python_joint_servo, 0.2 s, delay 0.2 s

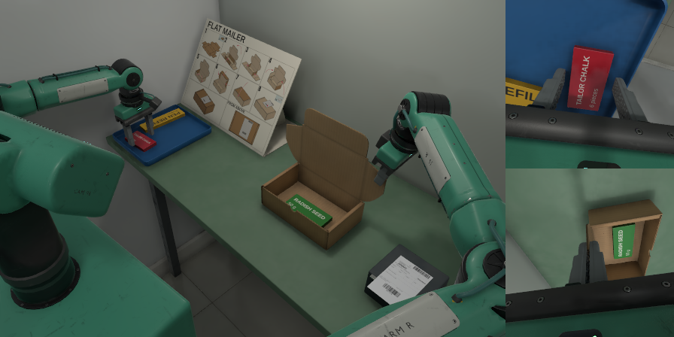R joints 100 29 -93 72 -72 83 -42, 718 -134 163, 2 26 -96, -100 9 0, 2. L joints 96 73 -103 84 93 -84 -80, 573 577 35, -1 -1 -100, -100 1 1, 63. Torso joints 517. Base. Camera -17 -411 826, 57 51 -65, 65 -76 -3
right.servo_j([1.738, 0.507, -1.621, 1.252, -1.262, 1.445, -0.737])
right.gripper.move(0.002)
left.servo_j([1.680, 1.273, -1.792, 1.466, 1.625, -1.459, -1.393])
left.gripper.move(0.063)
torso.move(0.517)
base.move(0.000, 0.000, 0.000)

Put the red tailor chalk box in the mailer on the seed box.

right.servo_j([1.737, 0.507, -1.621, 1.253, -1.262, 1.444, -0.737])
right.gripper.move(0.000)
left.servo_j([1.681, 1.268, -1.837, 1.460, 1.631, -1.415, -1.394])
